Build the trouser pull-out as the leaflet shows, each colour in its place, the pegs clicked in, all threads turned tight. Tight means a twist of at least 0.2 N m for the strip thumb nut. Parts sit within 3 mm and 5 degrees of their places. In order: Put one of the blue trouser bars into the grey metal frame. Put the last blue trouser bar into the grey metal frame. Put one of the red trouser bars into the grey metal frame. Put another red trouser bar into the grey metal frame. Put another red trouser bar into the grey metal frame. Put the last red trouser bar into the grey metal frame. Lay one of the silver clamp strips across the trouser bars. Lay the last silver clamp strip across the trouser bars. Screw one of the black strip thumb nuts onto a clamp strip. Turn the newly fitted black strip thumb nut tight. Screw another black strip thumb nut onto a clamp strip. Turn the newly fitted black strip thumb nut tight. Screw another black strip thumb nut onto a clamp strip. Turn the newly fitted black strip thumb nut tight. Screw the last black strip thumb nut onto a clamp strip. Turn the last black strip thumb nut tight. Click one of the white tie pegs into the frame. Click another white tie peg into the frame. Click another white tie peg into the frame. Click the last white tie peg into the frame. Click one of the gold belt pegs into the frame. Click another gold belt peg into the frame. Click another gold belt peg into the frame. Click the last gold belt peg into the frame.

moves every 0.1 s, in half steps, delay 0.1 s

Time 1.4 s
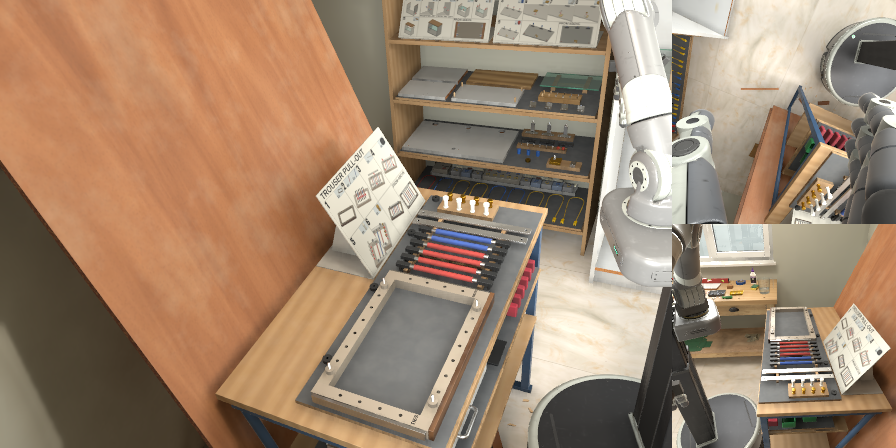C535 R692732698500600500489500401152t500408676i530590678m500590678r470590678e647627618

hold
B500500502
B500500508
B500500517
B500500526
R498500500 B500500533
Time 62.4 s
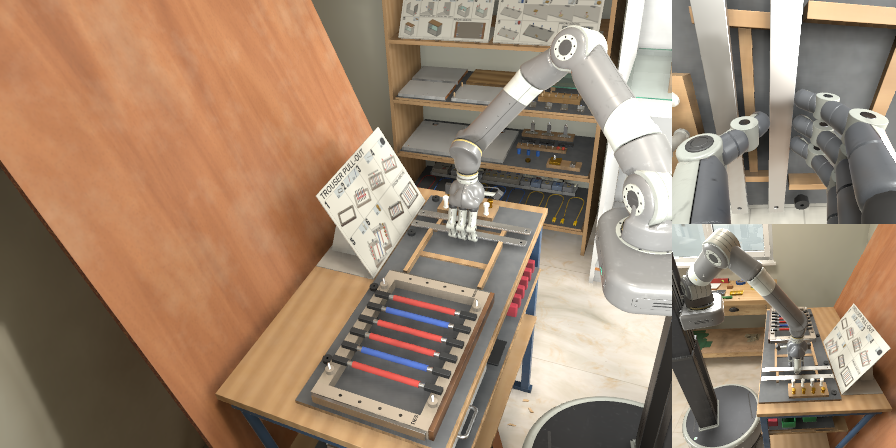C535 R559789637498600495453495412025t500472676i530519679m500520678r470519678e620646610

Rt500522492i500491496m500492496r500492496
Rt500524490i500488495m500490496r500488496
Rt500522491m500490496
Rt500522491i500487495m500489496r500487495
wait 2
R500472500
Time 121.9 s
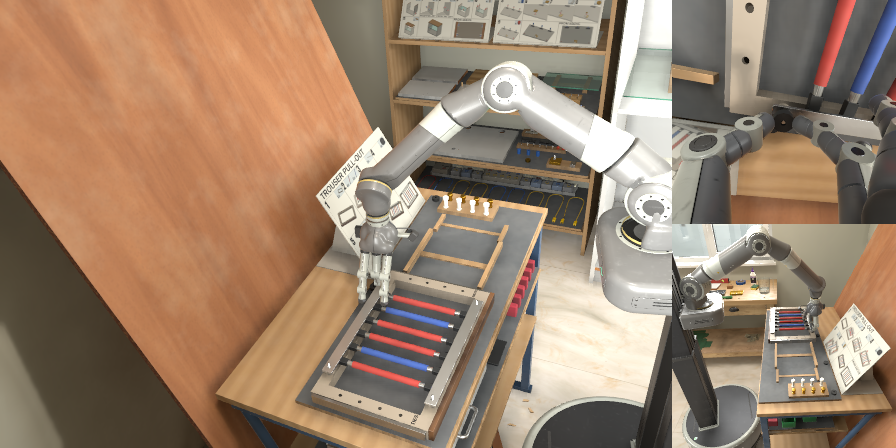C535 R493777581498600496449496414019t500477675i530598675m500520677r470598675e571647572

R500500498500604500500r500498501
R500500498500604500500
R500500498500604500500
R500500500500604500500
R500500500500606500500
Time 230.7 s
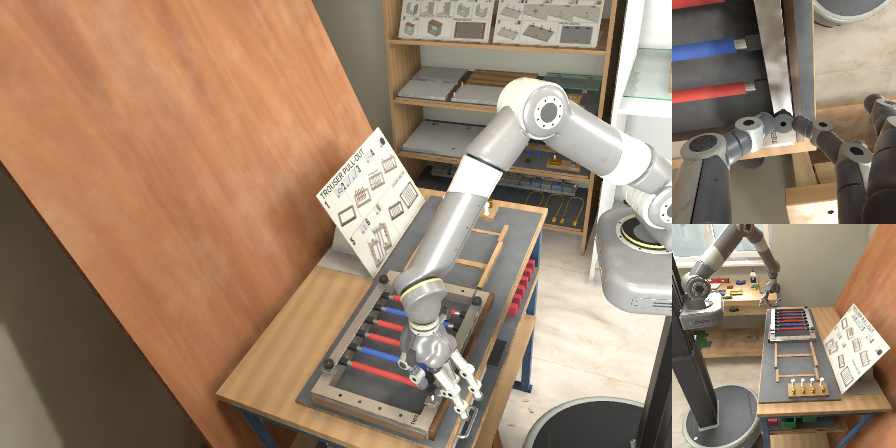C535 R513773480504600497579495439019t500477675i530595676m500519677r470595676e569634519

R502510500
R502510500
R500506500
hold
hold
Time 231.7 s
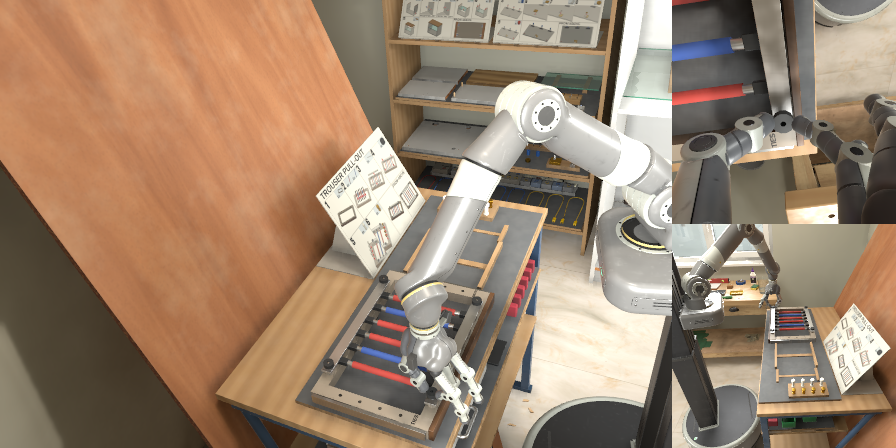C535 R513776479504600497579495439019t500477675i530595676m500519677r470595676e568636519

R502502502500588500500e516490468
R502502502500606500500
R502502502500608500500
R502502502502608500500
R502502500502608500500
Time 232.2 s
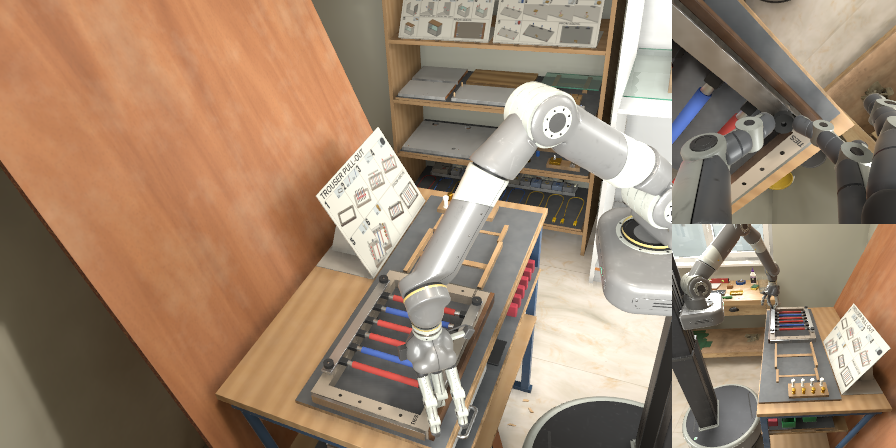C535 R513777479501600495515495401019t500478675i530595676m500519677r470595676e571634511

R502502500500608500500
R502502500500608500500
R502502500500608500500
R502502500500608500500e525504440
R502502500500608500500
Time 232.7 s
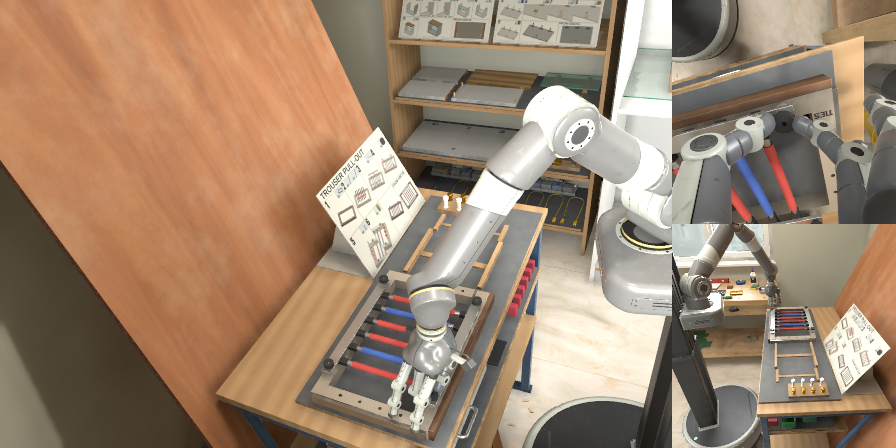C535 R513777479496600497415495447019t500478675i530595676m500520677r470595676e579633495

R502502500502608500500
R502502500502608498500
R502502500500606500500
R502502500500606500500
R502502500500608500500
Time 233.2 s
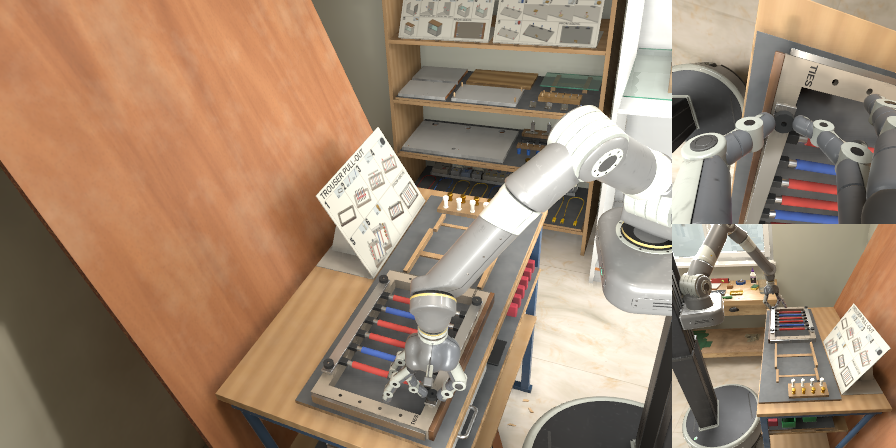C535 R513777479496600501407496537019t500478675i530595676m500520677r470595676e584636483

R500502500500608500500
R500502500500606500500
R500502500500606500500e520540446
R500502500500606500500
R500502500502608500500
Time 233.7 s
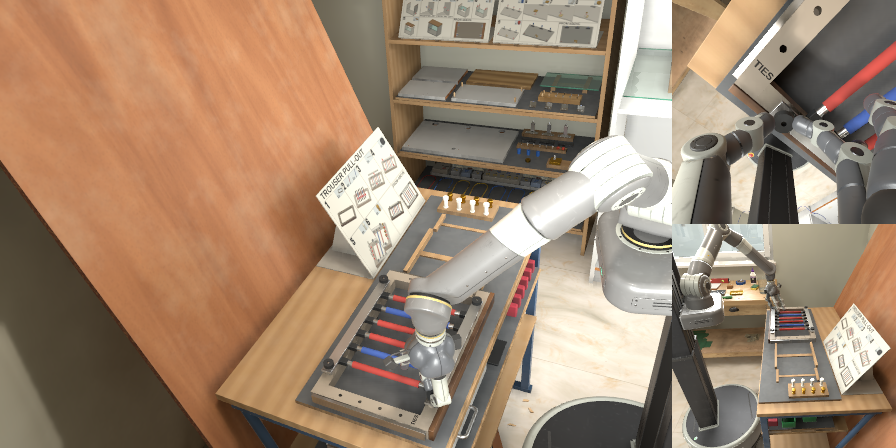C535 R513777479499600504485496599019t500478675i530595676m500519677r470595676e589644469

R500502500500608500500
R500502500500606500500
R500502500500598498500t500508497m500488496
R500500500500560500500t500503499m500496499
R500500500500520500500t500499500m500501500
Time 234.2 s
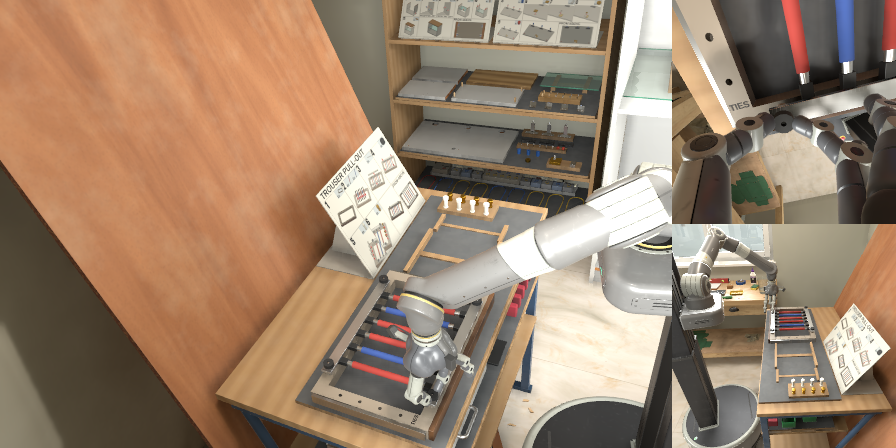C535 R513777479503600503577495564019t500478675i530595676m500520677r470595676e592655459

Rt500498500m500502500
Rt500497500m500503500
Rt500497500m500503500
Rt500497500
R500498502500492500500i500514493m500502500r500513493
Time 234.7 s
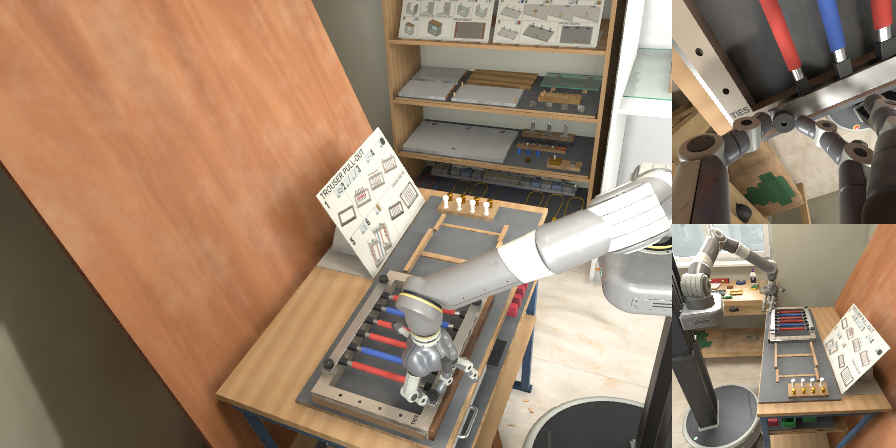C535 R513777479504600503582495557026t500474675i530595676m500524678r470595676e592656458

R502496502500450500500t500498500i500517491m500502500r500520489
R502492502500406500500i500517490r500520488
R502492504500388500500i500516489r500517488
R502494502500386500500i500513490m500501500r500511491
R500496500500386500500t500499500i500510492r500508494e490462539
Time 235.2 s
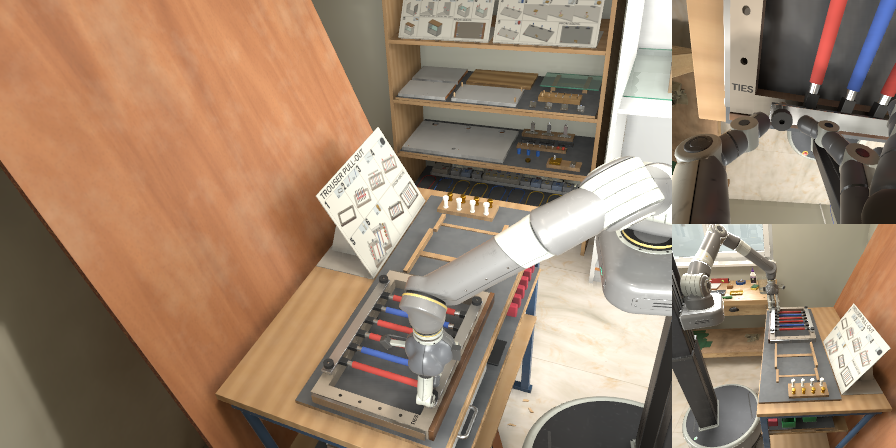C535 R513776480501600504525495597031t500472676i530617663m500526678r470619662e591649464

R500498500500386500500
R500500500500386500500
R500498500500386500500
R500498500500388500500
R500498500500386498500
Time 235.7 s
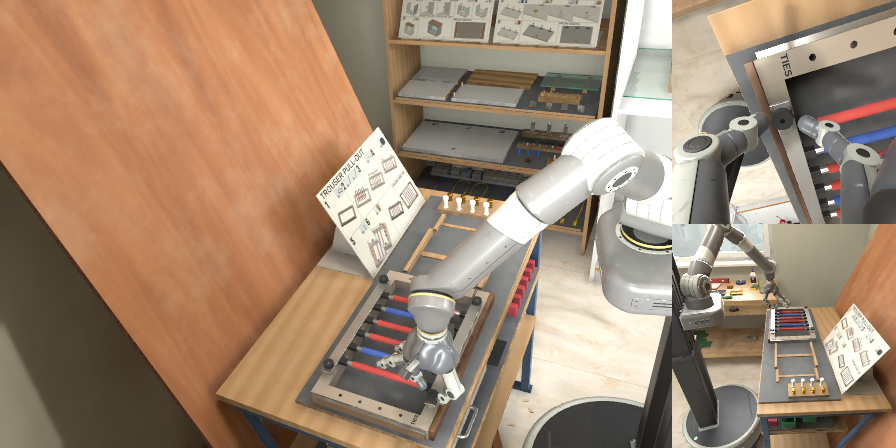C535 R513775479496600503424495565032t500471676i530625657m500526678r470624657e587638477

R502500502500388498500
R500500502498388500500
R500500500498388500500e478486552
R500498500500386500500
R502500500500386500500r500500499
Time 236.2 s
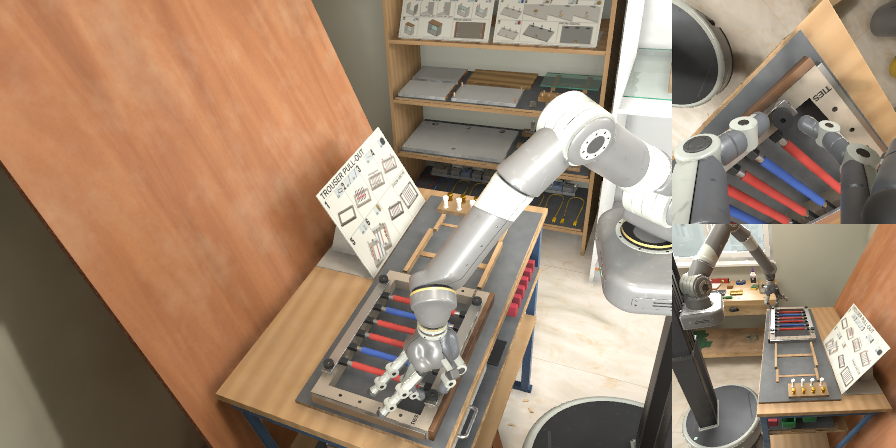C535 R513775479496600498408495461032t500471676i530625657m500526678r470624657e580633493

R500500502500386500500
R500498502500386498500r500501499
R500498500500388498500r500503497
R500502500500386500500r500503497
R500504500500386500500t500504500m500496500r500503497
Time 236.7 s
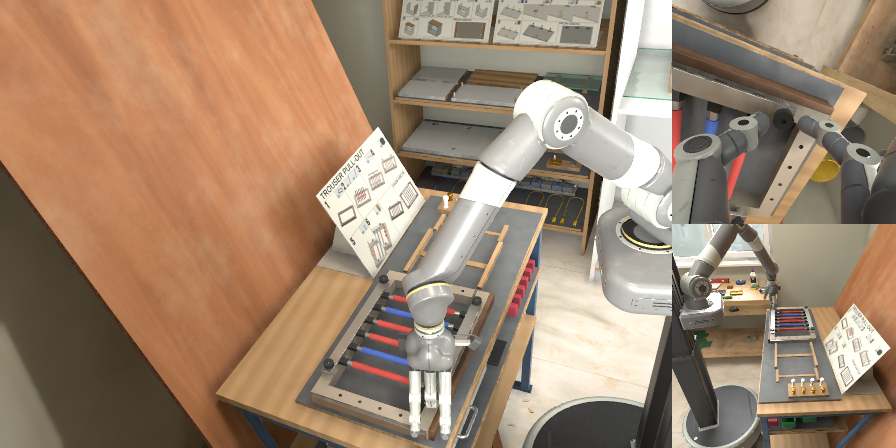C535 R513775479500600496506496400032t500471676i530625657m500526678r470621661e573632510

R500506500500386498500r500504496e478516536
R500508500500396498500t500504500m500496500
R500506500498436500500t500504500m500496500
Rt500501500r500504496
Rt500504499i500497502m500493498r500502498
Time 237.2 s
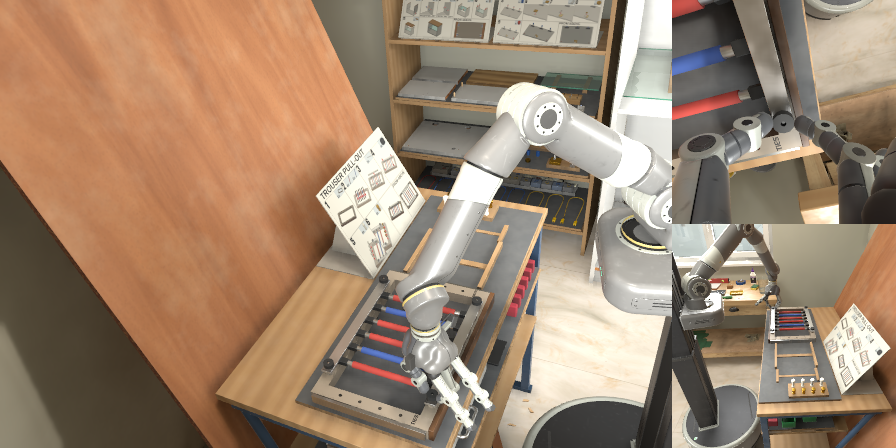C535 R513777479503600497571495430023t500475676i530625657m500522678r470620661e569635517

Rt500507498i500493506m500489496r500498501
Rt500509497i500493506m500488495r500495504
R500500502500500500500t500510497i500492506m500487496r500494504
R500500500500526500500i500492506r500496503
R500500500500574500500i500492506m500487496r500498502
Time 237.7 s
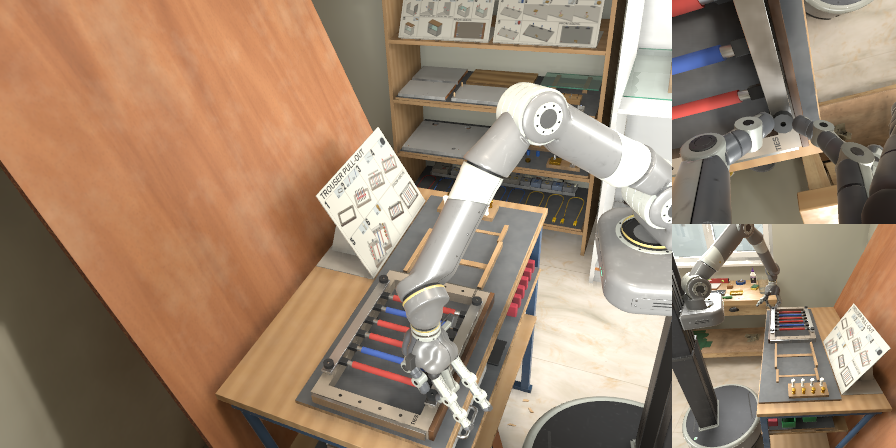C535 R513777479503600497569495428020t500477675i530615665m500520677r470610669e569636517

R500500500500604500500i500492505
R500500500500614500500i500492505m500487495e521488452
R500500500500616500500i500493504r500498501
R500498500500614500500i500492504r500496502
R500500502500614500500
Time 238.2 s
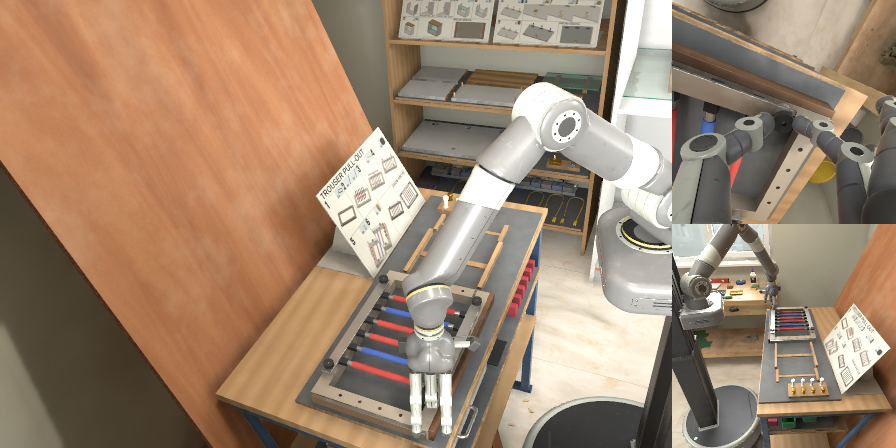C535 R513777479498600495464495407019t500477675i530603673m500520677r470606671e574633505

R500500502502614500500i500494503r500495502
R500500502502614500500i500494502r500495503
R500500502500614500500r500494503
R500500502500614500500r500494503e527512441
R500500502500614500500r500497501
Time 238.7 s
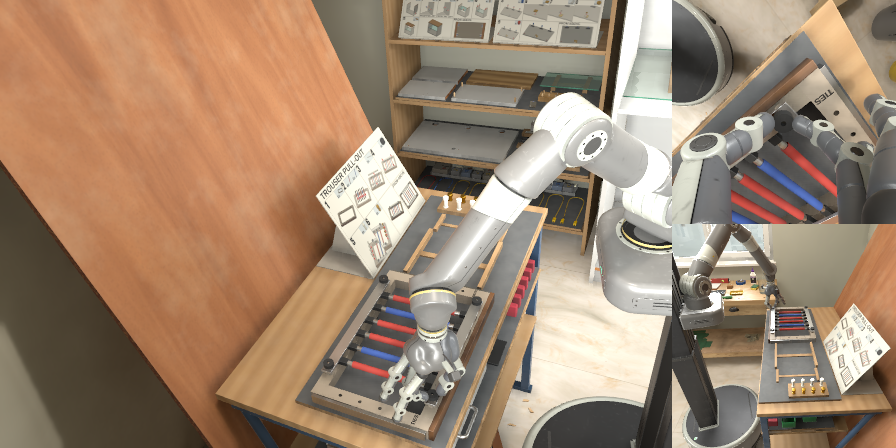C535 R513777479496600499402496480019t500477675i530594676m500520677r470599674e579633493

R500500502500614500500r500497501
R502500502502614500500
R502500502502614500500
R502500502500614500500
R502500502500614500500e520536444
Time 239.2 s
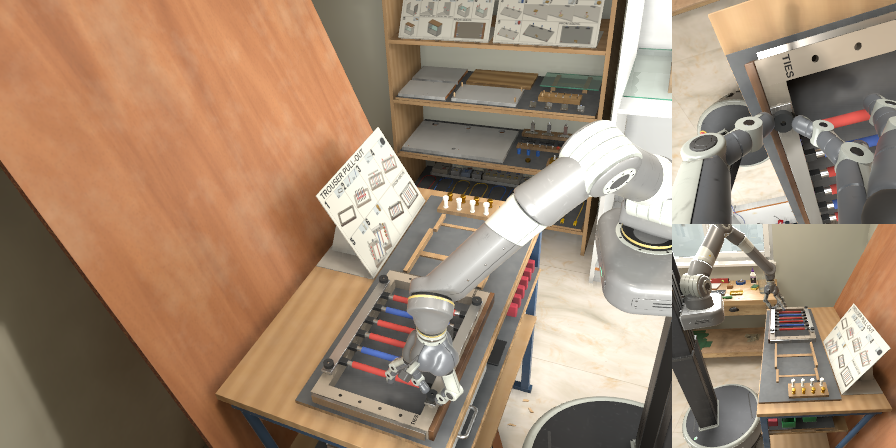C535 R513777479498600503439496579019t500477675i530594676m500520677r470596676e586639477

R502500502502612500500
R502500502502612500500
R502500502500614500500
R502500502500614500500
R502500502500614500500
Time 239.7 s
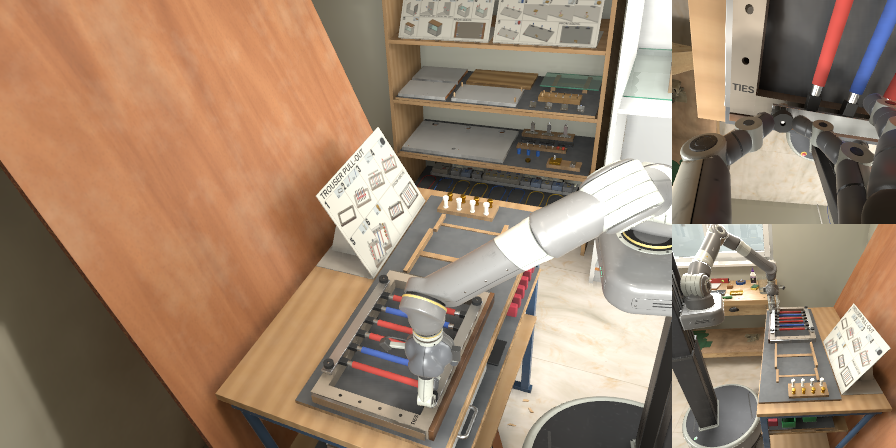C535 R513777480502600504543496590019t500477676i530594676m500519677r470596676e591649463

R502500500500588500500t500505498m500494498
R502498500500540500500t500500499m500499500
R502498502500510500500t500498500m500501500
Rt500497500m500503500
Rt500497500m500504500
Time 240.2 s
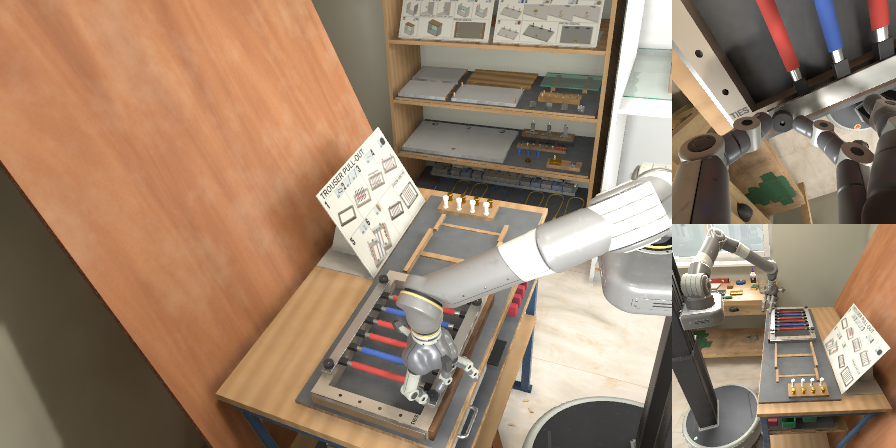C535 R513777480503600502583496556023t500475676i530594676m500520678r470596676e592656458

Rt500497500i500502499m500504500r500502499
Rt500498500i500509496m500503500r500508496
R500498500500472500500i500519490m500502500r500517491
R500494500500426500500i500518490m500502500r500517490
R500492500500396500500i500515490r500516489e493462529
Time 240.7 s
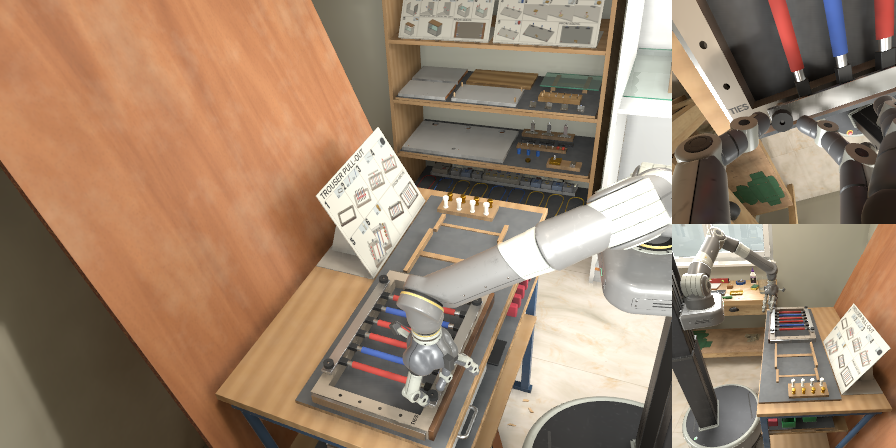C535 R513776479503600503572496570030t500472676i530607670m500525678r470607670e592655459

R500492500500386500500i500512491r500513490
R500496500500384500500i500510492r500510492
R500498500500384500500
R500498502500386500500i500504497
R500498500500386500500
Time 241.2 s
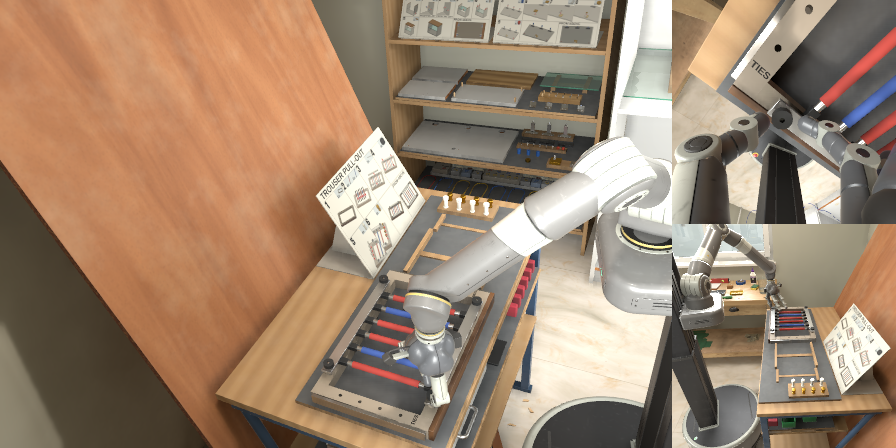C535 R513775480499600504470496595031t500472676i530623658m500526678r470623658e589643470

R500500500500386500500r500501499
R500500500500386500500
R500498500500388500500e480478550
R502500500500388498500
R502500500500386498500
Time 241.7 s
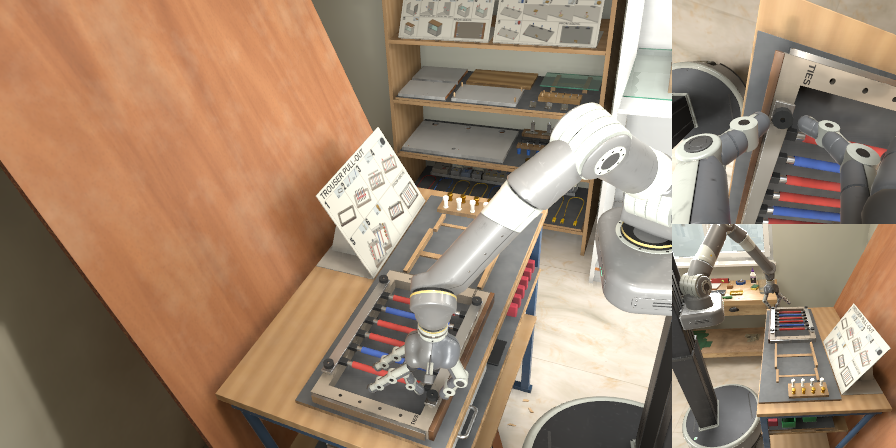C535 R513775479495600501401495515031t500472676i530625657m500526678r470625657e584635484

R500500502498386500500
R498498502498386500500
R500500502500388500500
R500500500500388500500e479500546
R500500500500386498500
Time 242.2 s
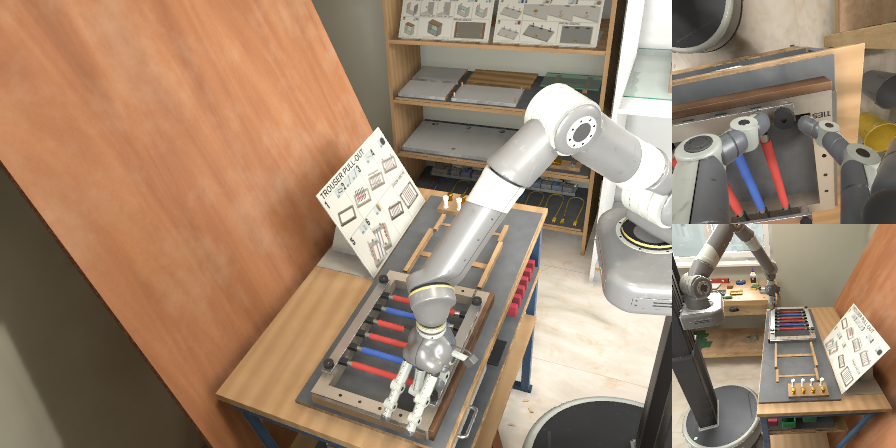C535 R513775479497600497443496418031t500472676i530625657m500526678r470625657e577632500

R500500500500388498500
R500504502500388500500
R500506500498386500500t500505500m500496500
R502508500498386498500
R500506502500414500500m500496500
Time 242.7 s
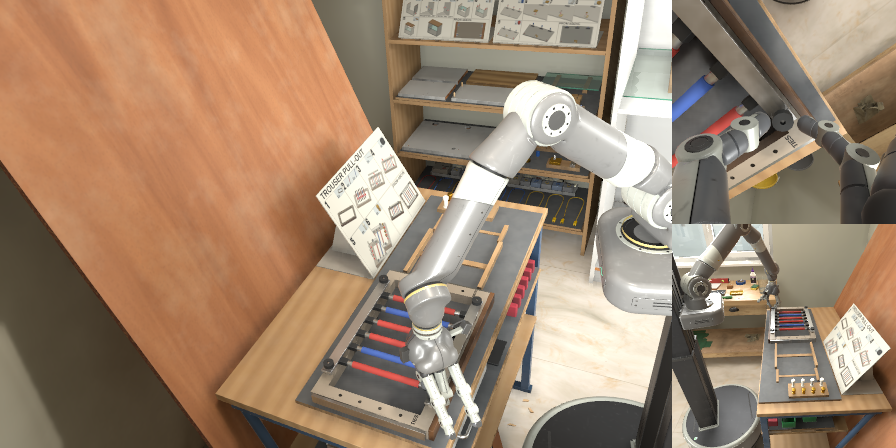C535 R513776479503600496557496418026t500474676i530625657m500524678r470625657e569635515

R500504500500460500500t500501500m500499500
Rt500503499i500499501m500495499r500499501
Rt500506498i500495504m500490497r500493506
Rt500507498i500492507
R500500500500526500500t500507498i500493506m500491497r500492506e508496485
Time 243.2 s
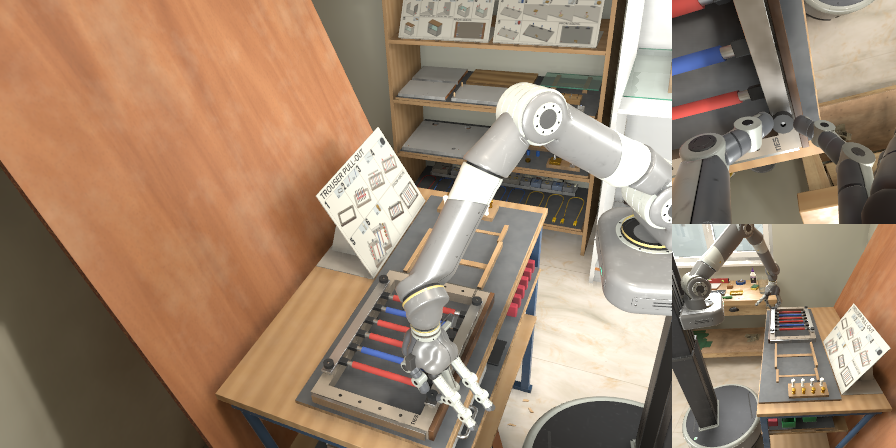C535 R513777479503600497571496430021t500476676i530620661m500521677r470620661e568636517

R500500500500574500500t500507498i500492506r500492506
R500500500500606500500t500507498i500492506m500490497r500492506
R500500500500614500500t500508497i500493505m500489496r500492505
R500500500500614500500t500509497i500492505m500487495r500492505
R500500500500614500500r500492505
